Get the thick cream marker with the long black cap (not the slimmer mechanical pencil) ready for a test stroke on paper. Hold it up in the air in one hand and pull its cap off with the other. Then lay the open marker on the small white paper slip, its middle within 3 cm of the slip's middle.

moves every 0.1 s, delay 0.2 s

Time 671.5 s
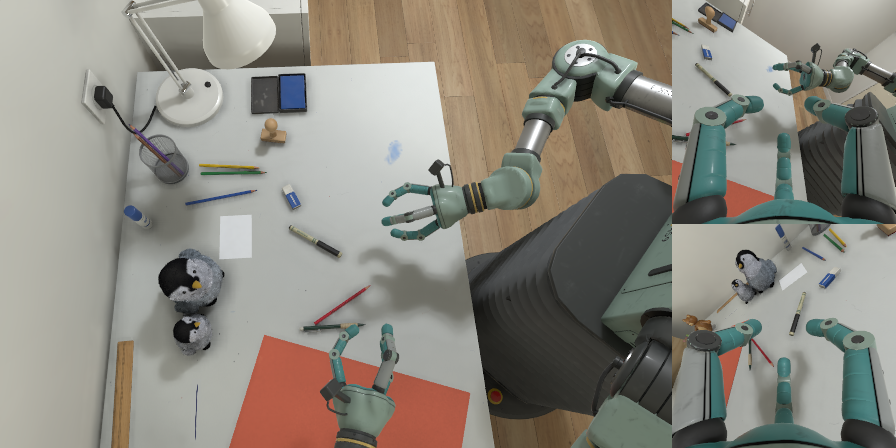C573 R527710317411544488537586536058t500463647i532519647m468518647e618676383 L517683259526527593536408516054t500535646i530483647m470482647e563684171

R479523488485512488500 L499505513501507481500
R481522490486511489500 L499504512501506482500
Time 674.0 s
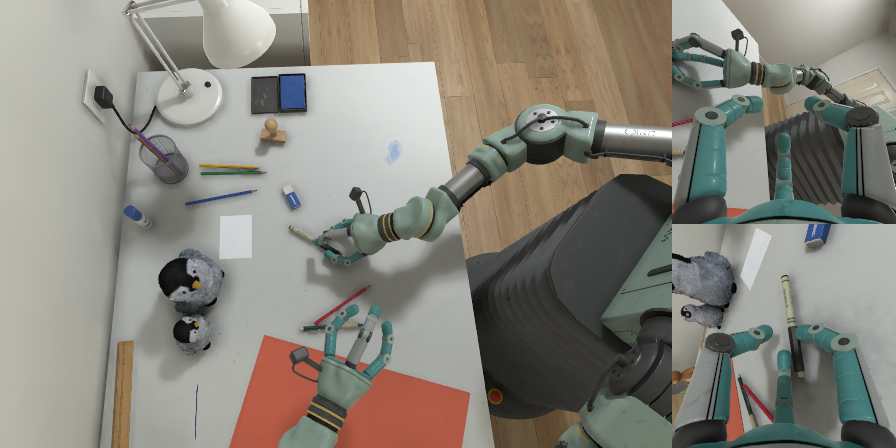C573 R495735312420559493559581505029t500478647i520511647m481511647e601681353 L516686266544514589506401512054t500535646i530483647m470482647e552682178

R501506500t500505500i495497500m504497500
R502505500t500505500i497498500m505498500
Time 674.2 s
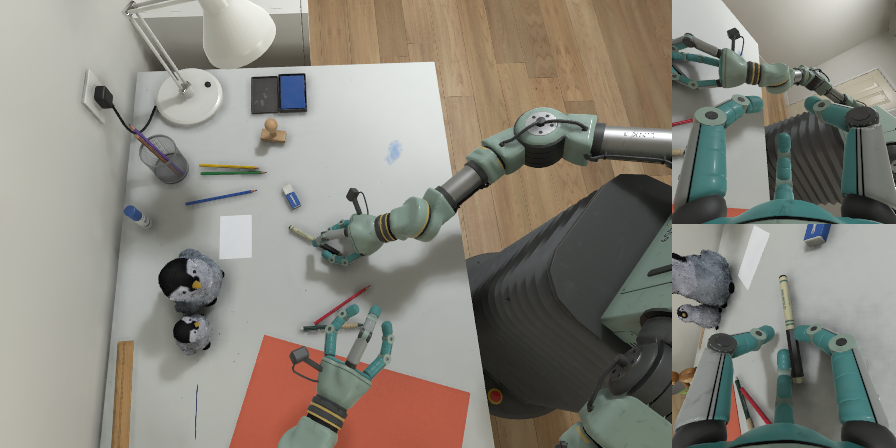C573 R495736312420559492559581506021t500481647i515509647m483510647e600681352 L516686266544514589506401512054t500535646i530483647m470482647e552682178

Rt500505500m505499500
Rt500502499i495499498m504500499
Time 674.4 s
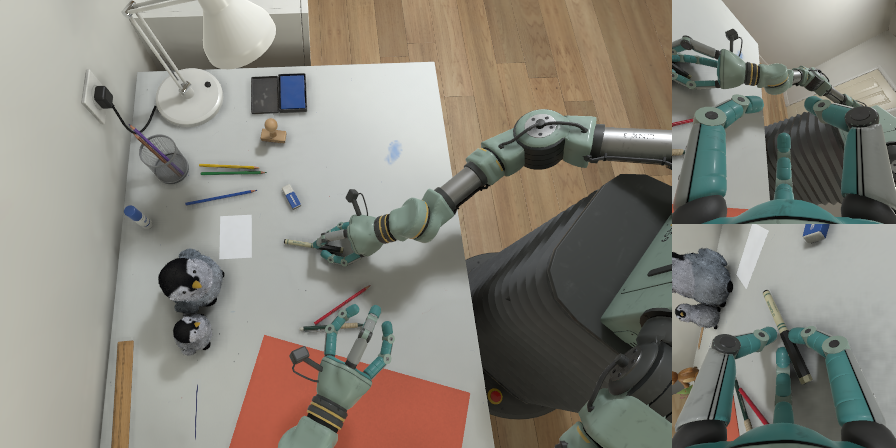C573 R495737311419559492559581506016t500484647i513506647m485506646e600682351 L516686266544514589506401512054t500535646i530483647m470482647e552682178

Rt500503498i492498496m506500497
R501501501t500501500i498502500m503502500
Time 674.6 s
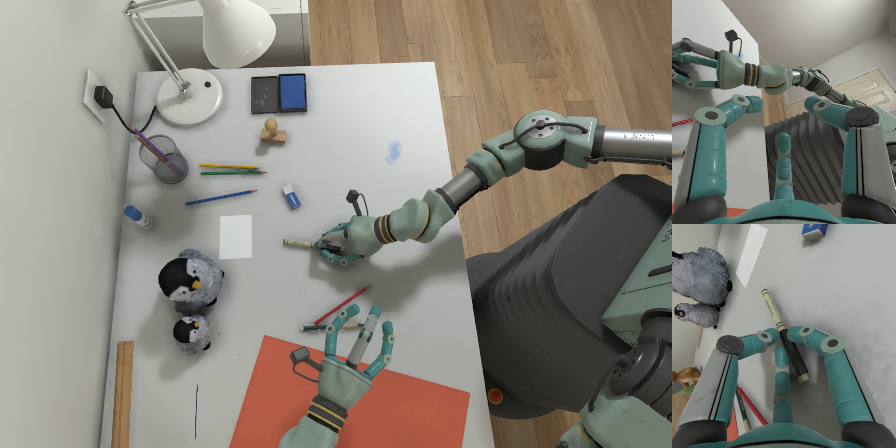C573 R495737311419559492559581506012t500486646i513504646m486505646e600682351 L516685266544514589506401512054t500535646i530483647m470482647e552682178

Ri499503501m503503501
Ri499504501m504504501
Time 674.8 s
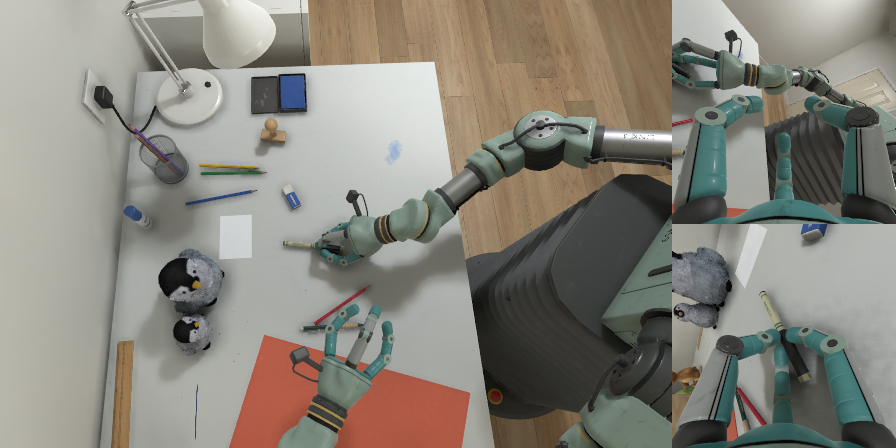C573 R495738311420559492559581506011t500487646i513504646m486504646e600682351 L516686266544514589506401512054t500535646i530483647m470482647e552682178

Ri498505500m504504501
Ri497505500m504504501
Rm504505500
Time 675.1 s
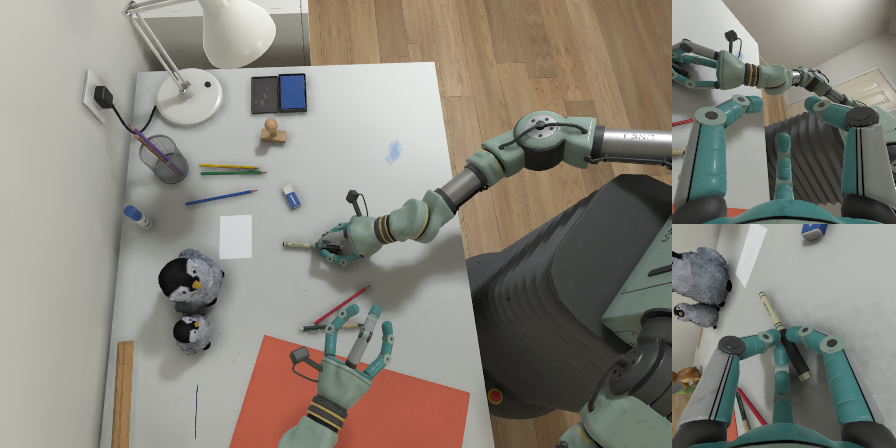C573 R495737311419559492558581506011t500487646i513504647m487504646e600682351 L516685266544514589506401512054t500535646i530483647m470482647e552682178

Ri496505500m504505500
Ri495506500
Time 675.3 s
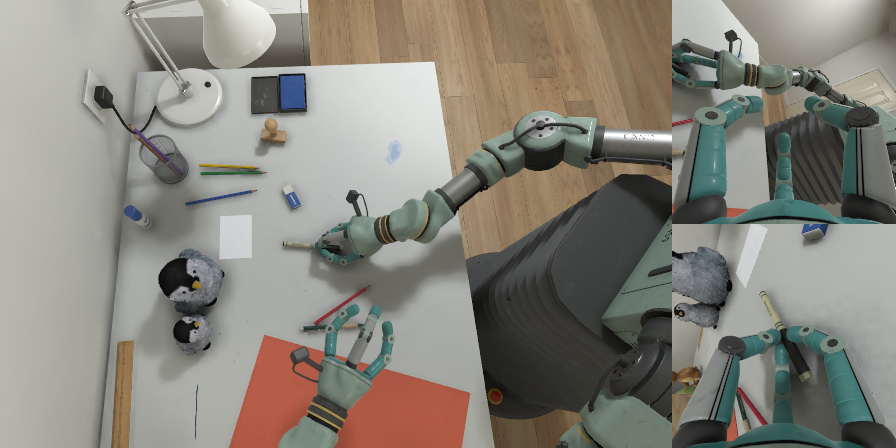C573 R495737311419559492558581506011t500487646i514505647m487504647e600682351 L516686266544514589506401512054t500535646i530483647m470482647e552682178

Rm504506500
Lt500496500i496502500m504503500
R502499501i495506499m505506499
R502496501i494506499 Lt500496500i496502500
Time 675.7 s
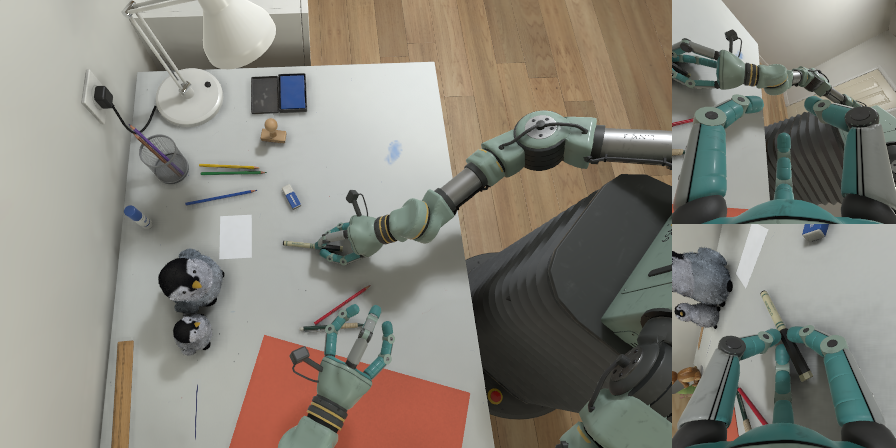C573 R495737311419559492558581506012t500487646i513505647m487505647e600682351 L516686266544514589506401512050t500533646i529483647m471483647e552682178

R502491501i494506499m506506499 Lt500496500i496502500m504502500
R503485502 L502499501t500495499i493504498m507504498
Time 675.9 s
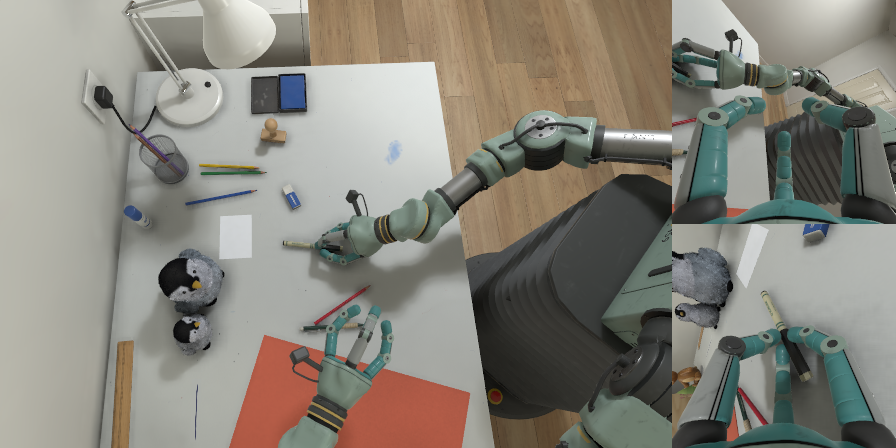C573 R495737311419559492558581506013t500487646i513508648m487508647e600682351 L516686266544514589506401512045t500531646i527485646m473485646e552682178

R505478503500498500500i494502498 L504501505t500500501i499500500m501500500
R510473504500494501500i493500497m506499497 L507504510t500494498i492505497m508504497
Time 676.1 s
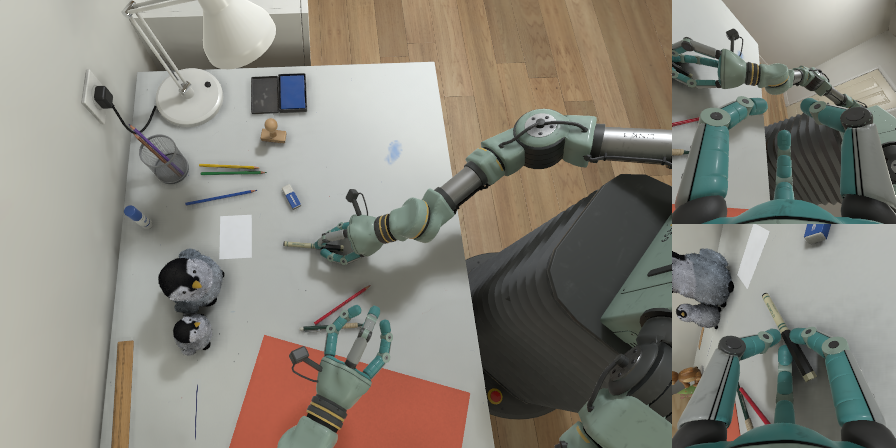C573 R495735312420559493559581506015t500487646i513511648m488511648e600681352 L516686266544514589506401512040t500528646i524486646m476486646e552682178

R517471506500489501500i493498497 L510508516t500501501i501499501m499499501
R525472510499484501500i492497497m507498497 L511510520t500500501
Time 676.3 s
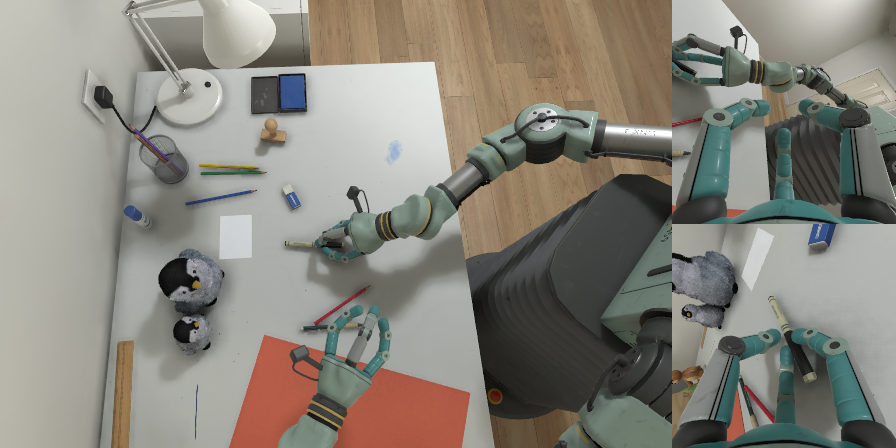C573 R496731312420559491558581507016t500487647i513511648m488512648e600678356 L517686267544514589506401512037t500528646i522487646m477487646e552683179

R532473513499480501500i492497496m507497497 L512512522t500502501i504498502
R539475516499477502500i492496496m507496497 L512512522500499500500
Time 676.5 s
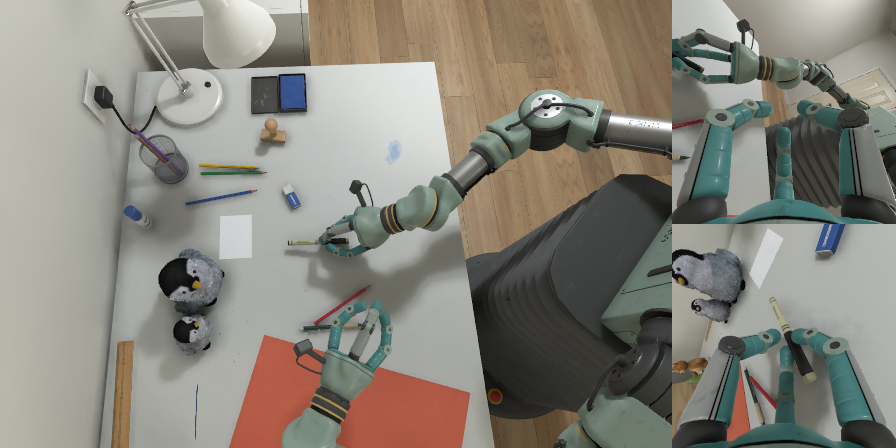C573 R501725314421558482557581513015t500487647i513510648m488512648e602674363 L519689271544514589506401512037t500528647i523487646m477487646e552685180

R543477516499476502500m507495497 L512513522
R545479516499475502500i492496496m507495496 L512512522
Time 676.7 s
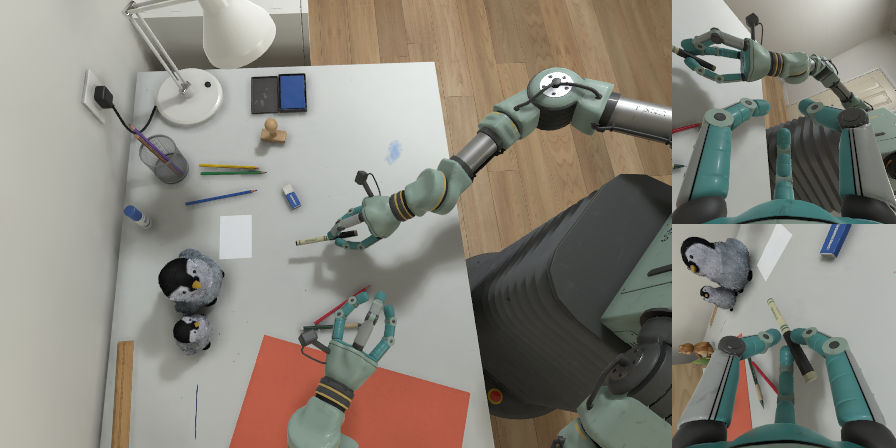C573 R505722316422557474554582519014t500487647i513509647m487511648e605669372 L520691274544514589506401512038t500528647i524486647m477486646e552687181

R545481516499475501500i491497496m507495496 L512512522
R545482517499475501500i491497496m508496496 L512512522
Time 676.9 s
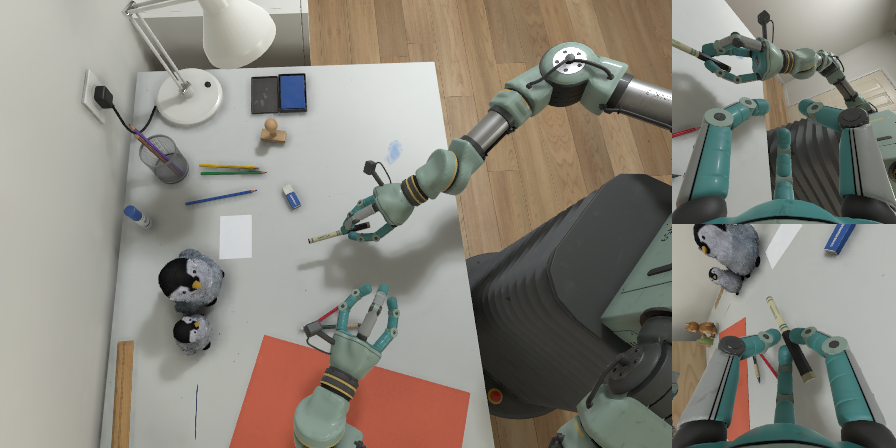C573 R515718319427556460549583528012t500487647i513507647m488508647e609661380 L522694279543514589506401512039t500528647i524486647m477486646e553690183

R545482518498476501500 L512512522
R545482519498476501500i491498496 L513513522
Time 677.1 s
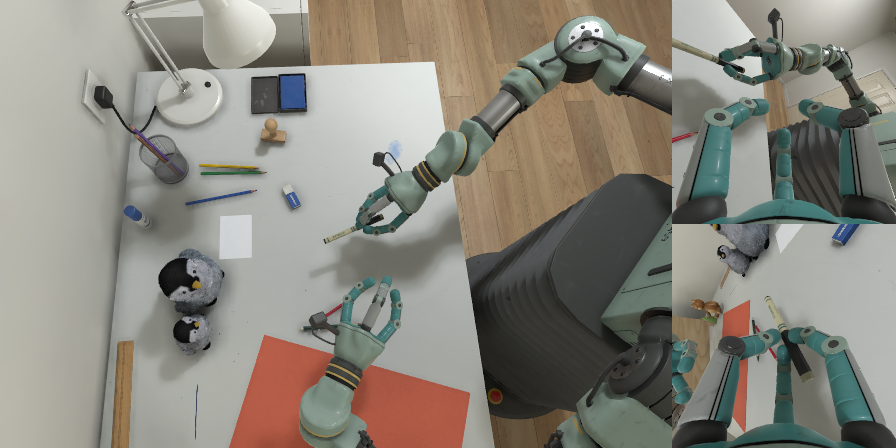C573 R520716320432556452545583532012t500487647i513507647m487507647e612651385 L524695282543514589506401512039t500528647i524486647m477486646e553692185

R545482519498475501500 L512512523
R544482518498476501500i490499496e506459501 L512512522
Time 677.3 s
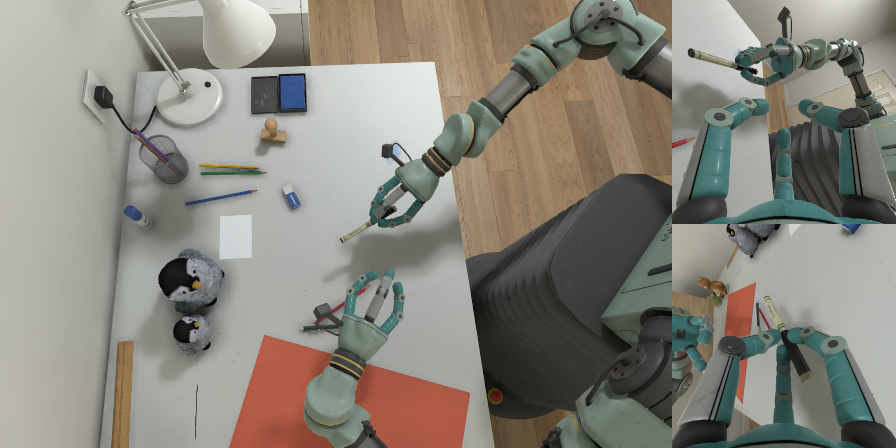C573 R530712324441554440538584538011t500487647i513506647m487506647e614641387 L526698287543513589506401512039t500528647i524486647m477486646e553694187

R541483516499477500500m509498497e510473505 L511511520
R536485513499480500500e511485507 L510509518
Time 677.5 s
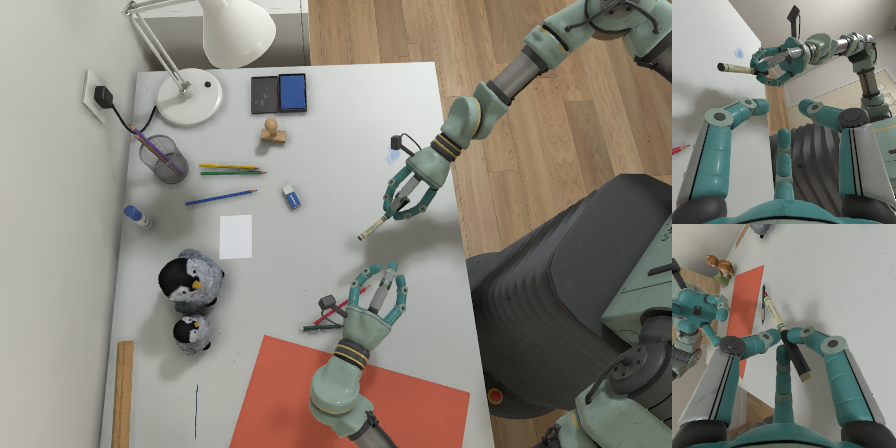C573 R535710326447553434533585542011t500487647i512506647m487506647e615632388 L527700290543514589506401512039t500528647i524486647m477486646e553697189

R529488510499484500500e509491506 L508507514
R521491507499488500500i490499496e506496504 L506505510
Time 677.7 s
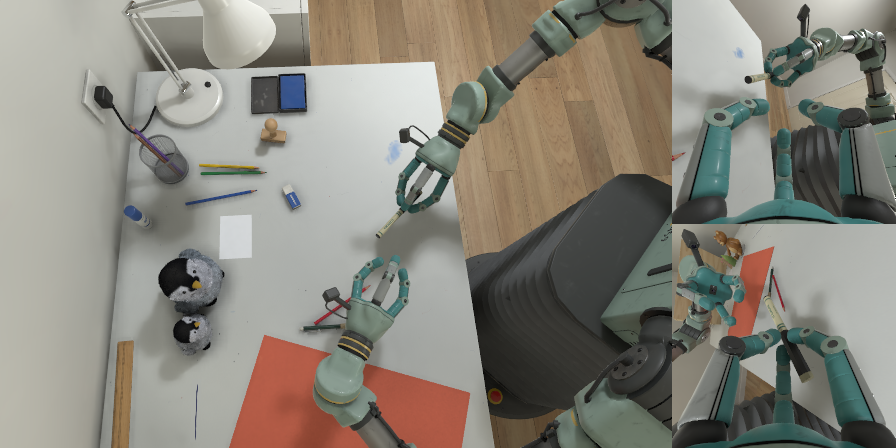C573 R543707329457552427526585545011t500487647i512506647m487506647e618629390 L529703294543514589506401512039t500528647i524486647m477486646e554699191

R512494504m510498496e502500502
hold
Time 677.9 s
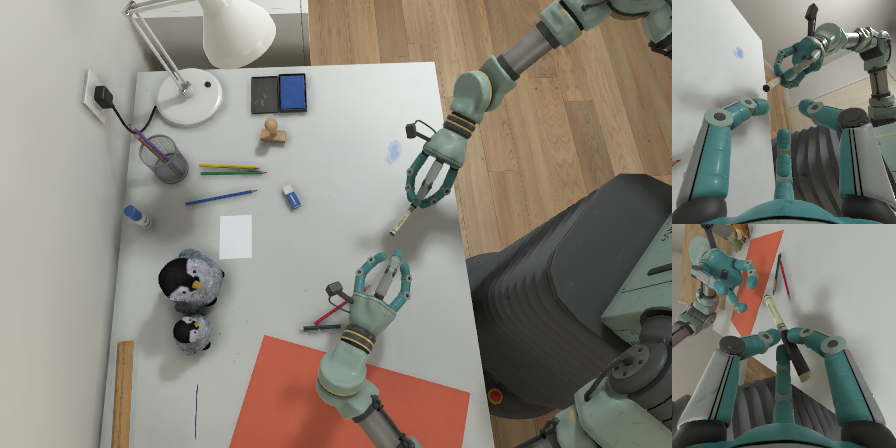C573 R546706330461552424524585546011t500487647i512506647m487506647e619628391 L530704295543514589506401512039t500528647i524486647m477486646e554700192

Ri489499496
hold
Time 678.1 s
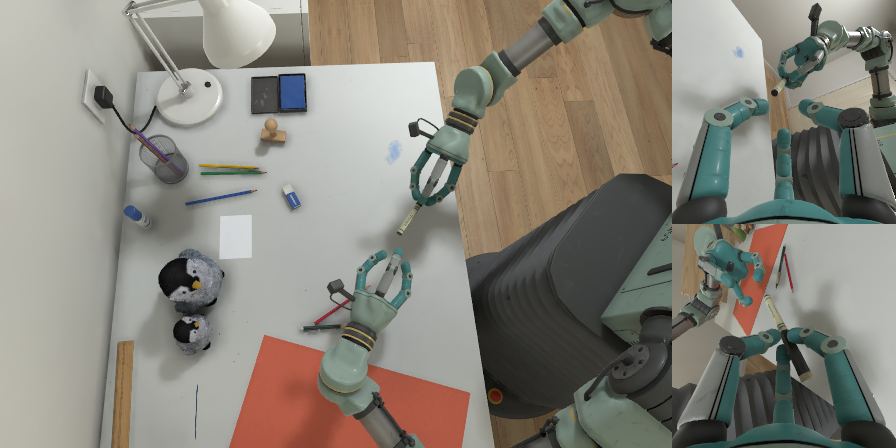C573 R547705330463552423523586547011t500487647i512506647m488506647e620628391 L530704296543513589506401512039t500528647i524486647m477486646e554700192

Rm510499496
hold
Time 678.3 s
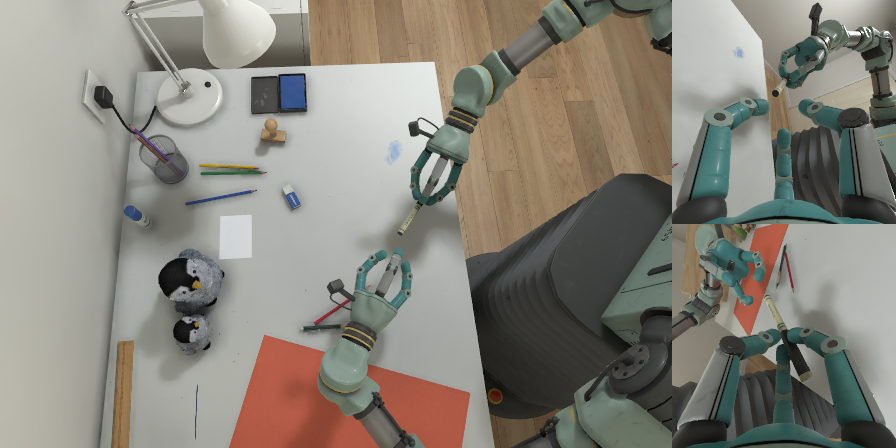C573 R547705330463552423523586547011t500487647i512506647m488506647e620628391 L530704296543514589506401512039t500528647i524486647m477486646e554700192

Ri489500495
R502498500m511499495 L502498500
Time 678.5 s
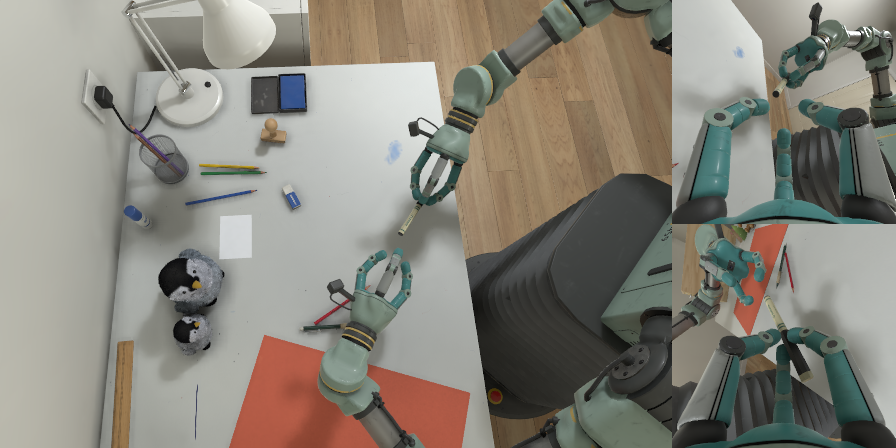C573 R547705330463552423523586547011t500487647i512506647m488506647e620628391 L530704296543514589506401512039t500528647i524486647m477486646e554700192

R502497499i488500495 L503497500
hold
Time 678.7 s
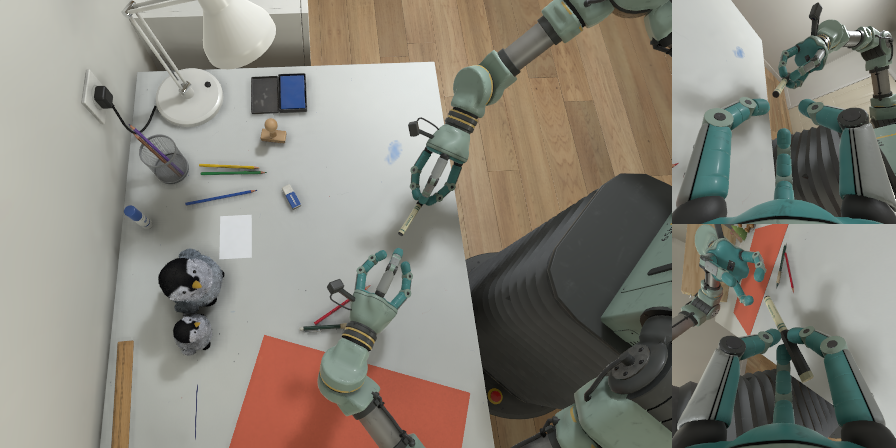C573 R547705330463552423523586547011t500487647i512506647m488506647e620628391 L530704296543514589506401512039t500528647i524486647m477486646e554700192

hold
Ri488499494
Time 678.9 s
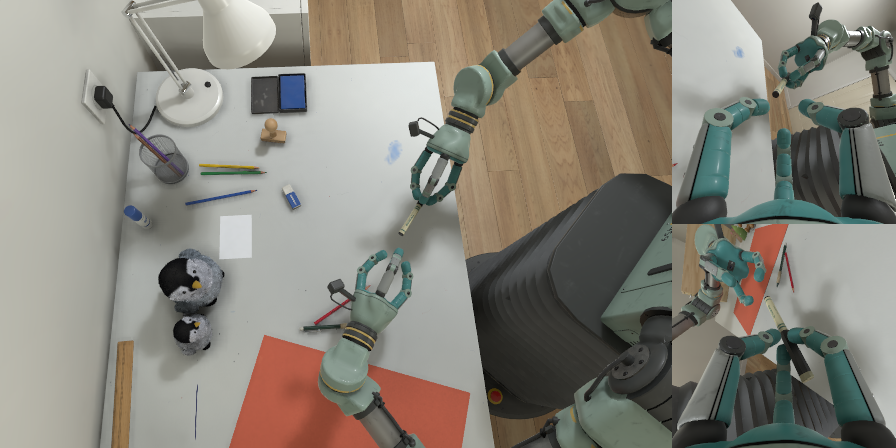C573 R547705330463552423523586547011t500487647i512507647m488506647e620627391 L530704296543514589506401512039t500528647i524486647m477486646e554700192

L501498500
R502499500
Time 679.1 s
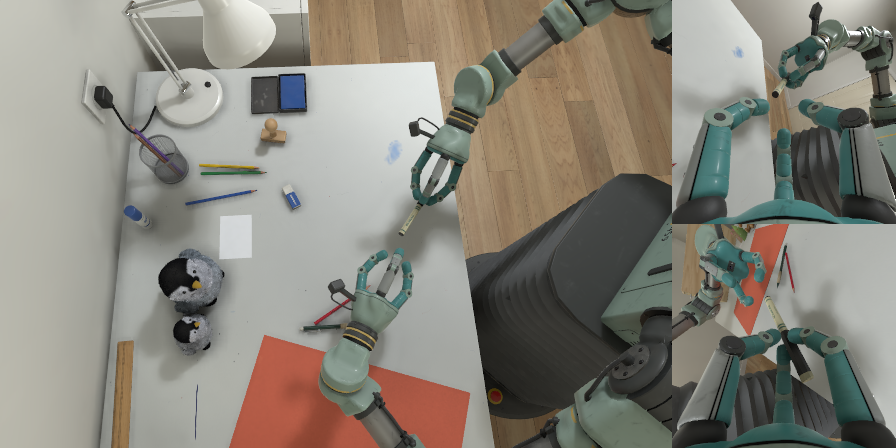C573 R547705330463552423523586547011t500487647i512507647m488506647e620627391 L530704296543514589506401512039t500528647i524486647m477486646e554700192

Rm512499495
hold
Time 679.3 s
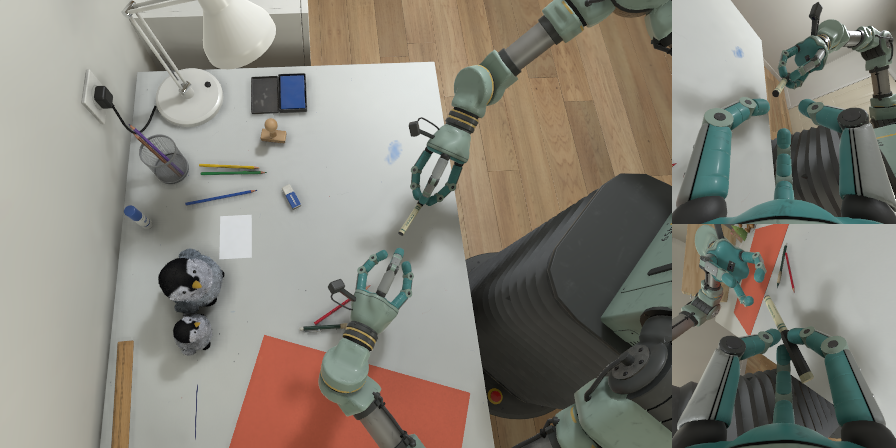C573 R547705330463552423523586547011t500487647i512507646m488507647e620627391 L530703296543514589506401512039t500528647i524486647m477486646e554700192

Ri488499495 L501501504502501499500
Ri487499495 L501504510503504499500
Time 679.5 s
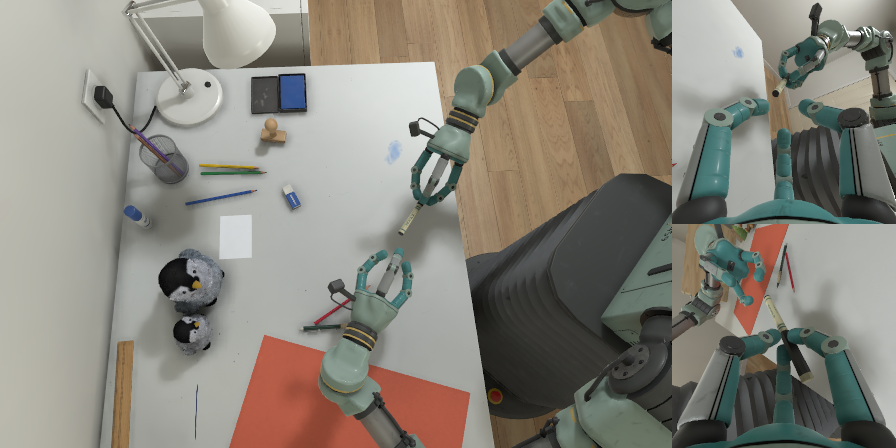C573 R547705330463552423523586547011t500487647i512507646m488507647e620627391 L530703296543514589506401512039t500528647i524486647m477486646e554700192

L500507516505506498500
L500509520506508497500
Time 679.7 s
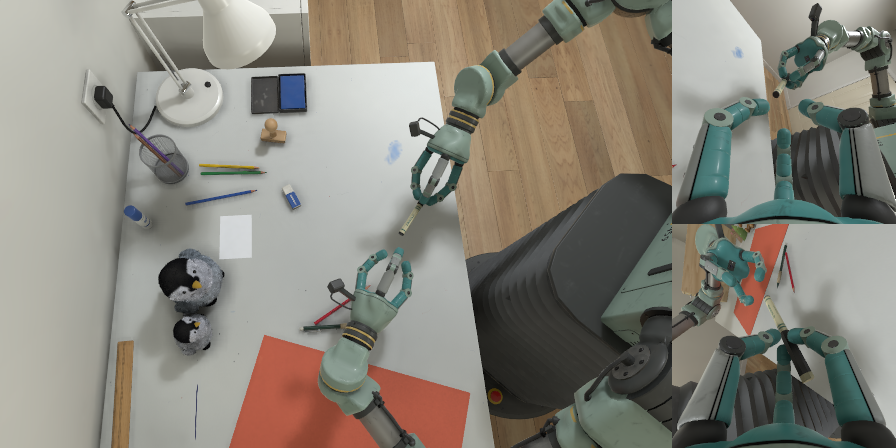C573 R547705330463552423523586547011t500487647i512507647m488507647e620627391 L530704297545511588505401510039t500528647i524486647m477486646e553701194

L502509522506508497500
L506506522505507497500
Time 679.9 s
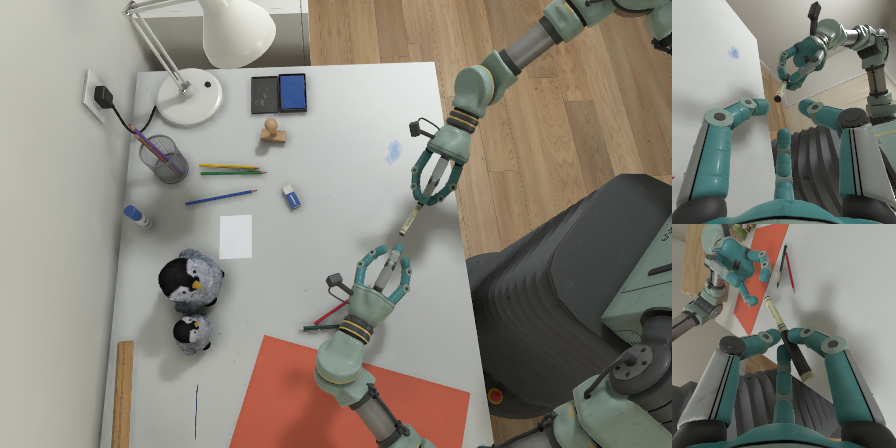C573 R547705330463552423523586547011t500487647i512507647m488507647e620627391 L530706300548508587504400507039t500528647i524486647m477486646e552703199

Rm512498494 L511503523503505498500
Ri486499494 L515500523t500498500i498501500m501501500
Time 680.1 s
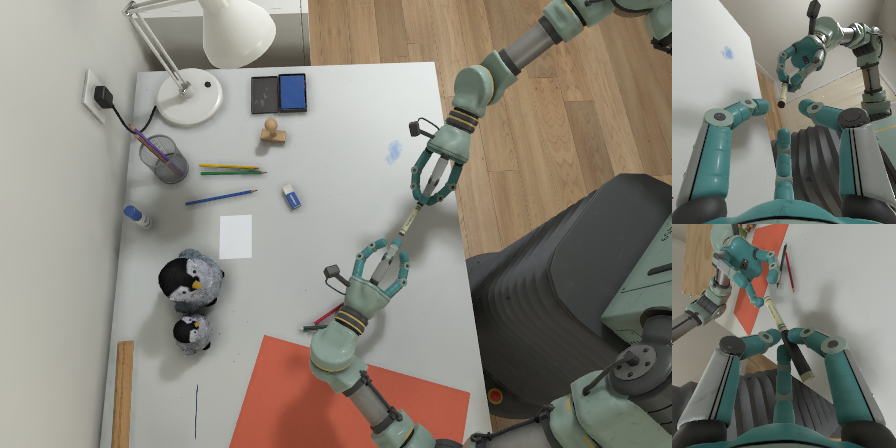C573 R547705330463552423523586547011t500487647i512507647m488507647e620627391 L531707305553503585502400503039t500528647i524486647m477486646e550705204

Rm513498494 L516499523t500495500i495503500m504502500
L515498521
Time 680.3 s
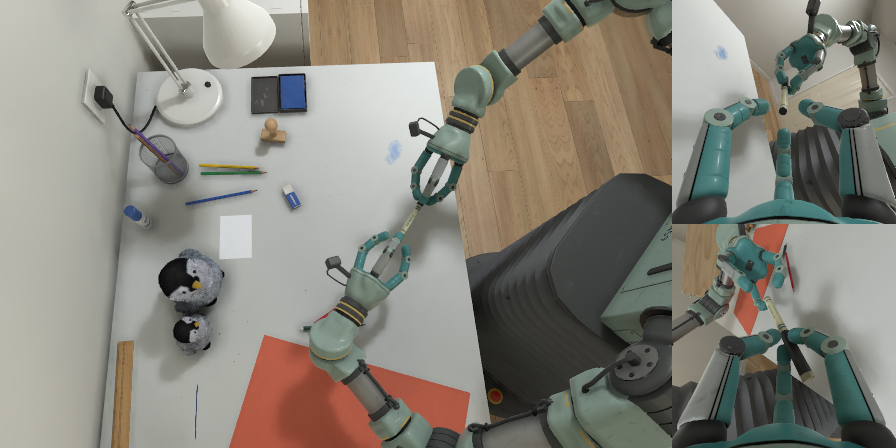C573 R547705330463552423523586547011t500487647i512507647m488507646e620627391 L533708309555502584501400502037t500527647i523487647m477487647e550707208

L513498518t500495500i496503500m504502500
L511498514t500496499i494503498m505503498
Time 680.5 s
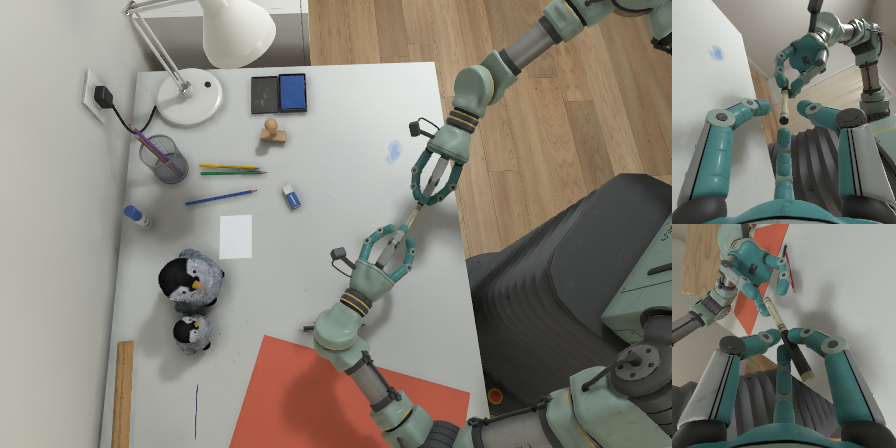C573 R547705330463552423523586547011t500487647i512507647m488507646e620627391 L535708312555502584501400502032t500524647i520488647m479488647e550708210

Rm513498495 L507498509t500499500i499501500m500501500
Ri485499493 Lm501501500
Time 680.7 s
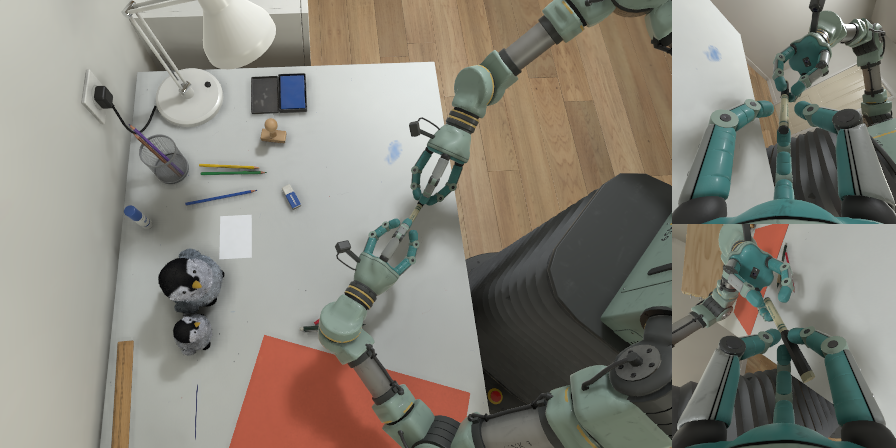C573 R547705330463552423523586547011t500487647i512507647m488507646e620627391 L537708315555503584501400502025t500521646i517490646m482489646e551709211

hold
Ri485498493 Lt500499500i499500500
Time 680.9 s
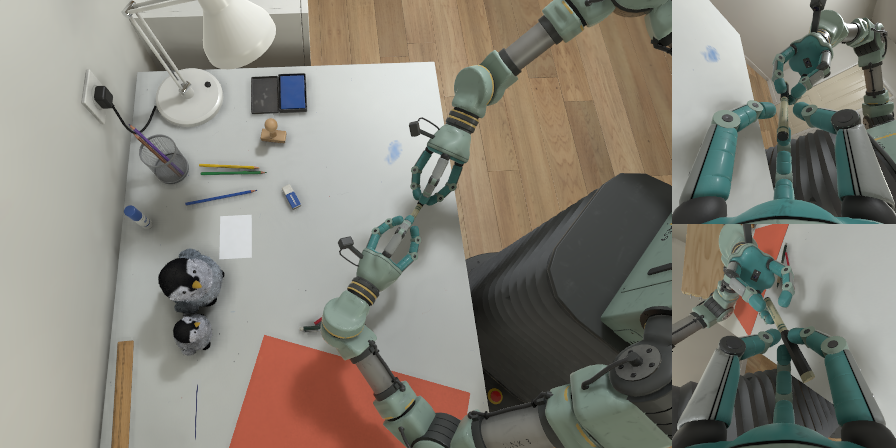C573 R547705330463552423523586547011t500487647i512507647m488507647e620627391 L538707315555503584501400502025t500521646i517490646m482490646e551710212

Lt500495500i495502500m504502500
hold
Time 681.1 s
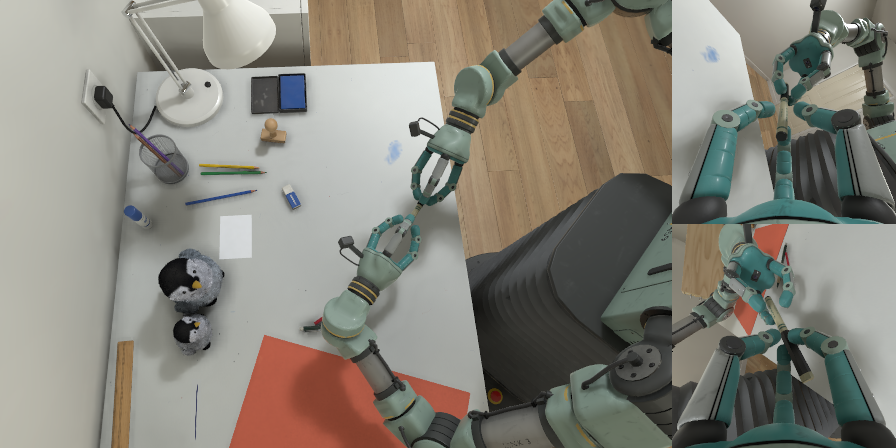C573 R547705330463552423523586547011t500487647i512507647m488507647e620627391 L538707315555503584501400502025t500521646i517490647m482490646e551710212

Rm514497494 Lt500495500i496503500m504502500
Lt500495500i495503500m504502500
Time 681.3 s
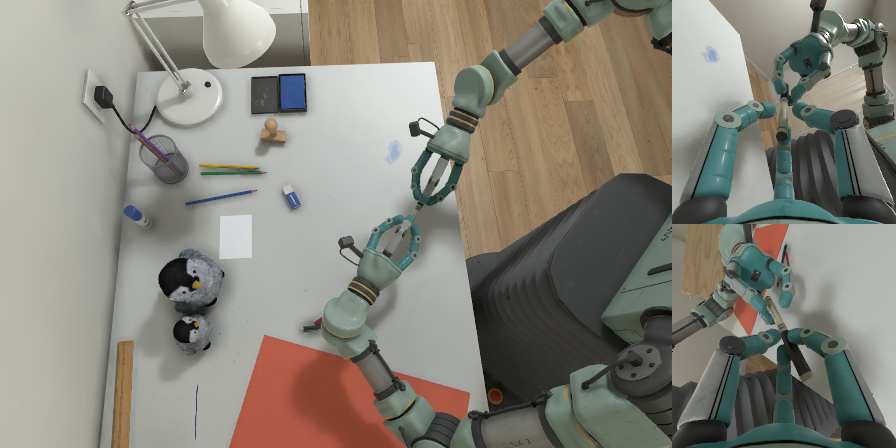C573 R547705330463552423523586547011t500487647i512507647m488507647e620627391 L538707315555503584501400502019t500517646i515491647m484491646e551710212

Lt500495500m504502500
Lt500495500i495503500m504502500
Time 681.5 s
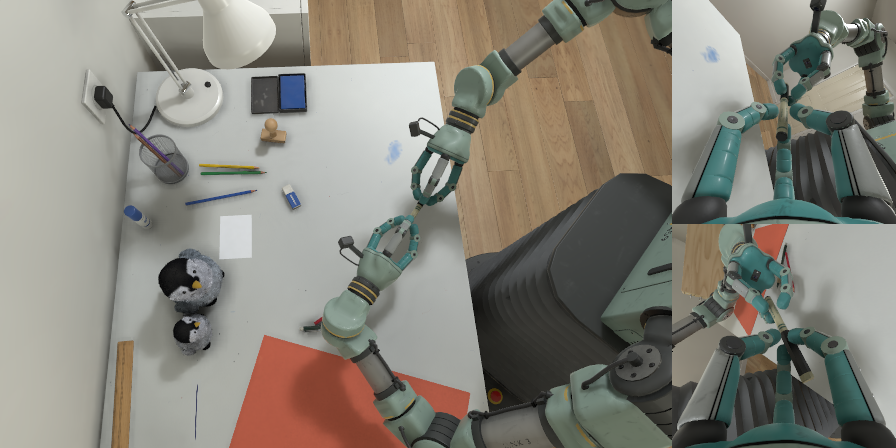C573 R547705330463552423523586547011t500487647i512507647m488507647e620627391 L538707315555502584501400502013t500514646i512493647m487492646e551710212

Rm514497493 Lt500495500i495503500m504502500
L502499500t500497500i499500499m499500500
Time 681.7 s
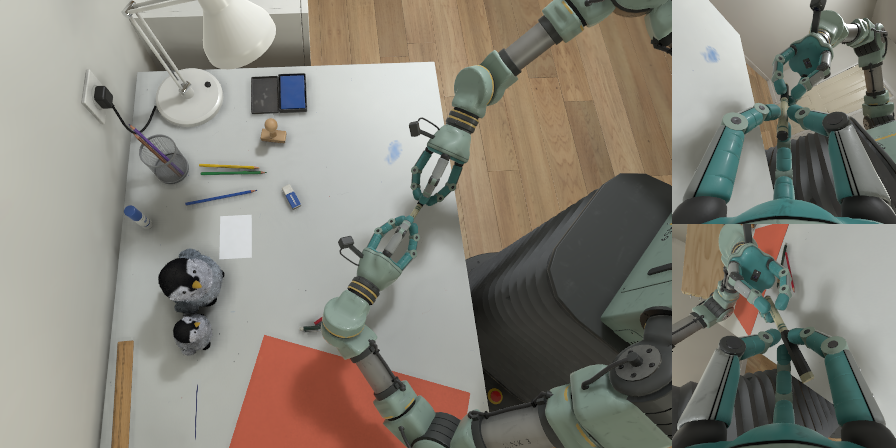C573 R547705330463552423523586547011t500487647i512507647m488507647e620627391 L538707315555502584501400502010t500512647i511494647m488493647e551710212

Lt500494497i491505494m508505495
Ri485497493m514497493 Lt500487492i481511487m519511488
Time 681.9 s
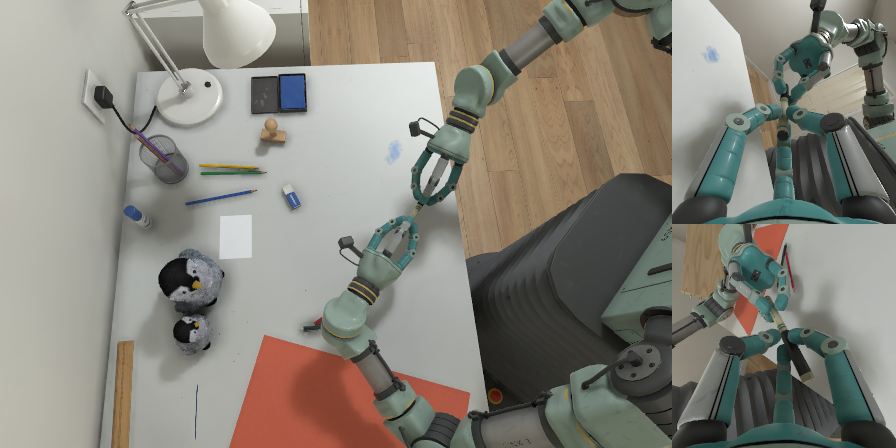C573 R547705330463552423523586547011t500487647i512507647m488507647e620627391 L537707315555503584501400502009t500511647i510494648m488493647e551710212

Lt500481487i473516479m527515480
Li474515480
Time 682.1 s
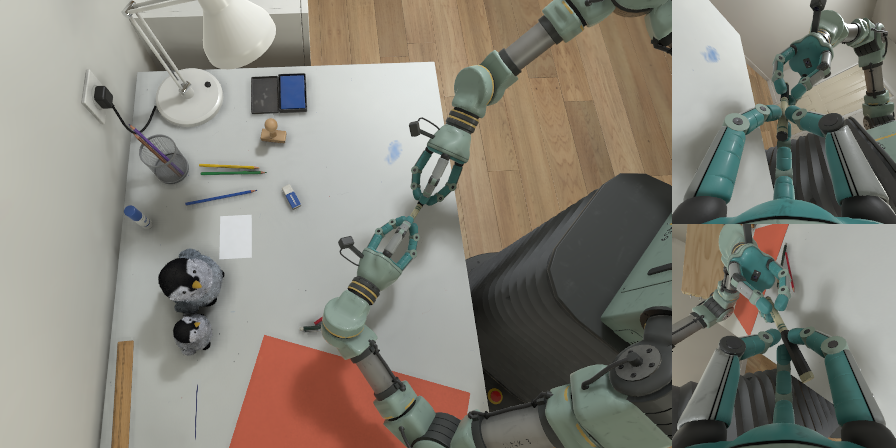C573 R547705330463552423523586547011t500487647i512507647m488506647e620627391 L538708315555502584501400502007t500510646i509494647m488494646e551710212

Ri484498492
hold
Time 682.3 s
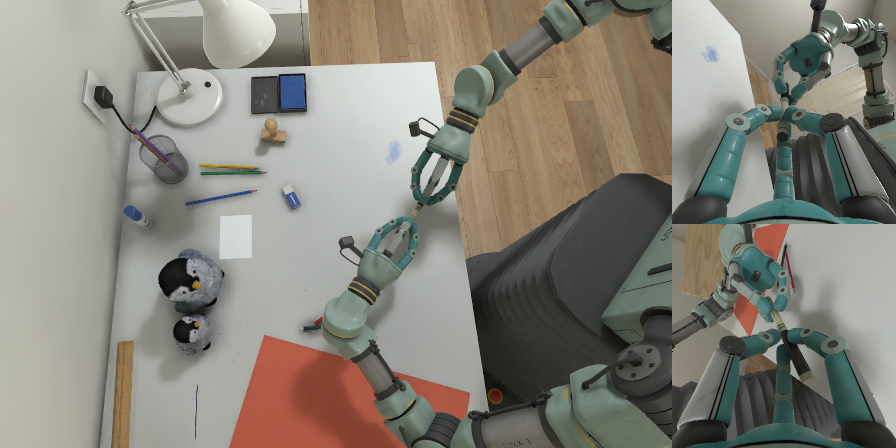C573 R547705330463552423523586547011t500487647i512507647m488506646e620627391 L538708315555503584501400502005t500509645i509495646m489494646e551710212

Rm515498493
Rm515499494
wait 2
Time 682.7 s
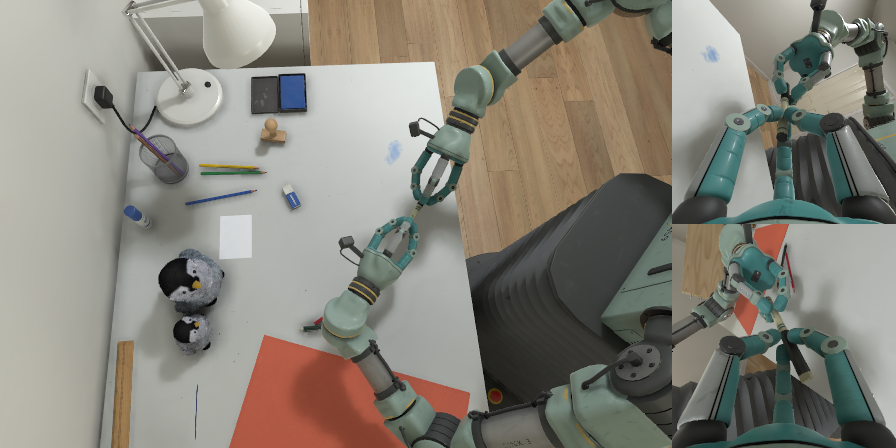C573 R547705330463552423523586547011t500487647i512507647m488506646e620627391 L538708315555503584501400502005t500509645i509495646m489494646e551710212

Rt500494500i489501493m510502494
Rt500492500i492503494m507504494
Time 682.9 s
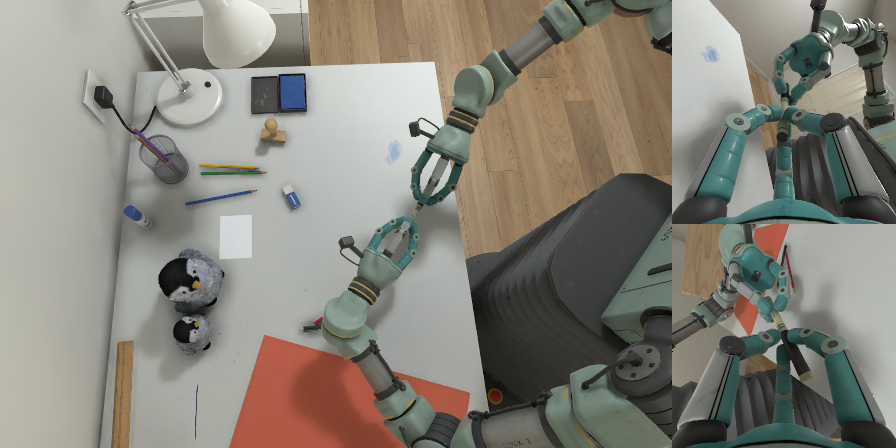C573 R547705330463552423523586547011t500487647i512507647m488506647e620627391 L538708315555503584501400502005t500509645i509495646m489494646e551710212

Ri493503494m505505495
Rt500496500i494503495m504504496e500504501
